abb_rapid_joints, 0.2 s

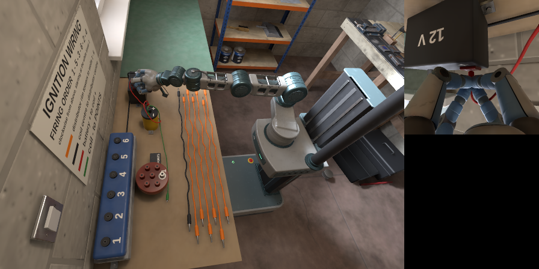R joints 107 -102 81 17 20 23 -42, 757 -333 958, 78 -38 -50, 63 47 61, 2, tips 0 -9 151, 8 0 152, 0 12 154, -12 0 154. Torso joints 575. Base. Camera 638 478 1715, -20 -53 -83, -98 15 14
MoveAbsJ [107.3,-102.0,81.2,16.7,19.7,22.6,-41.7], vmax, fine, tool0;
g_MoveTo 1.6;
Set_thumb [0.0,-9.0,150.9];
Set_index [8.5,0.0,152.2];
Set_middle [0.0,11.6,153.6];
Set_ring [-12.0,0.0,153.9];
Set_torso [575.4];
Set_base [0.0,0.0,0.0];

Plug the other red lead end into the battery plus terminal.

MoveAbsJ [106.7,-101.3,82.0,17.1,19.5,22.3,-41.4], vmax, fine, tool0;
g_MoveTo 0.0;
Set_thumb [0.0,4.1,142.3];
Set_index [-20.4,0.0,129.2];
Set_middle [0.0,-21.2,128.7];
Set_ring [20.8,0.0,128.9];
